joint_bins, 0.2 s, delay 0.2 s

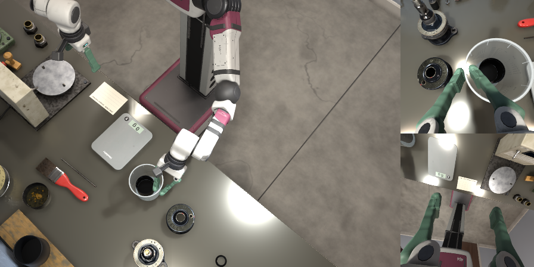R joints 113 6 8 -156 115 -158, 527 18 1249, 0 0 -100, 0 -100 0, 100. L joints 41 47 54 -134 63 -4, 635 425 1001, 64 5 -77, 16 -98 8, 9. Torso joints 807. Camera 849 693 2321, -32 -21 -92, -65 76 5

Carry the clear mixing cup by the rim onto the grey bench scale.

127 128 130 128 129 129 255 129 129 129 128 130 129 8 128
